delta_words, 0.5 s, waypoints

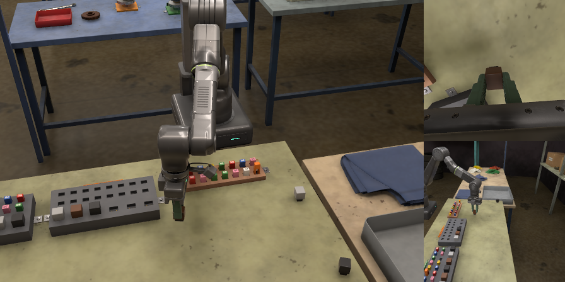R -88 878 873, 1 100 0, -8 0 -100, 25. Base. Camera 971, 0 60 80, 100 0 0

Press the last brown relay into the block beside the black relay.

R left 145 down 3 away 44 ccw 13 close 25 B500500500
